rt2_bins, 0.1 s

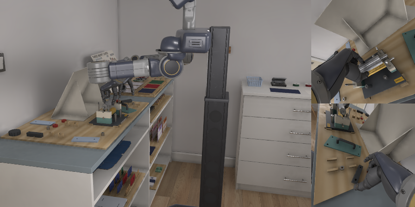R 461 -374 62, -13 11 -98, 65 76 0, 59, tips 15 -4 124, 15 97 125, 6 44 74, -10 40 66, -21 39 60. L 444 -8 110, 0 -1 -100, -100 2 0, 14, tips 16 -26 124, 17 -66 125, 7 -45 63, -10 -43 56, -22 -42 51. Base. Camera -134 1541 569, 20 -94 -27, -98 -21 1

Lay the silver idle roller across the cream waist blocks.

0 128 128 128 128 128 128 98 128 128 128 128 128 128 128 128 128 128 128 128 128 128 128 128 128 126 128 128 128 255 128 128 128 128 128 128 128 128 128 128 128 128 128 128 128 128 128 128
